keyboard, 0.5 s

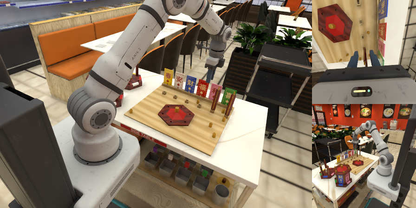R 298 434 851, 0 100 0, 56 0 83, 34. Base. Camera 1528, 3 58 81, 100 -6 0

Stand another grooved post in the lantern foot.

> d40 f5 s31 q2
